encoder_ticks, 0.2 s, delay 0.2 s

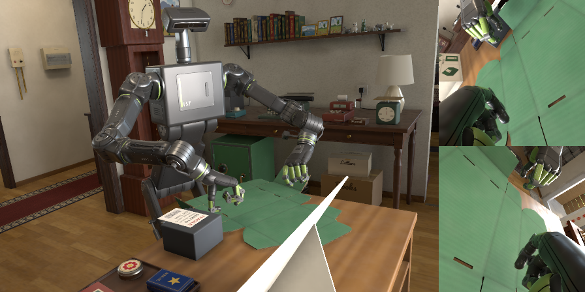R joints 50 40 -52 76 91 -60 -66, 563 -184 44, 21 5 -98, 17 98 9, 26, tips 16 19 106, 17 75 108, 7 43 74, -10 40 66, -21 40 59. L joints 51 30 -54 78 80 -58 -55, 563 94 43, 22 -5 -98, -17 98 -9, 26, tips 16 -19 107, 17 -75 108, 6 -44 74, -10 -40 66, -21 -39 59. Torso joints 421. Base. Camera 1386 -717 490, -82 52 -25, 55 83 -7
2623,2501,1456,2910,3082,1364,1293,26,16,19,106,17,75,108,7,43,74,-10,40,66,-21,40,59,2627,2393,1438,2935,2954,1385,1427,26,16,-19,107,17,-75,108,6,-44,74,-10,-40,66,-21,-39,59,421,0,0,2048

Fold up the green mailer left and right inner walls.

2623,2501,1456,2910,3082,1364,1293,26,16,19,106,17,76,108,7,43,74,-10,40,66,-21,40,59,2625,2379,1434,2915,3002,1336,1397,26,16,-18,107,17,-75,107,6,-44,73,-10,-40,66,-21,-39,59,421,0,0,2048
